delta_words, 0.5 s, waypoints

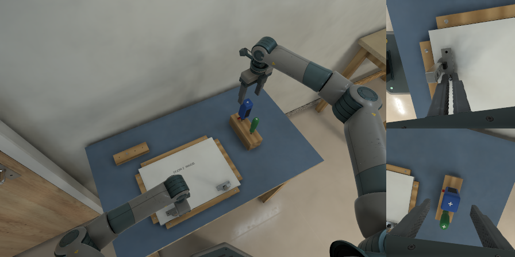R 254 822 666, 0 100 0, 85 0 53, 85. L -51 1041 242, 0 100 0, -45 0 89, 8. Base. Camera 1086, 1 85 52, 100 -1 0

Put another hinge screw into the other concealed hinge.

R right 0 L down 6 tipaway 0 close 8 B500500500
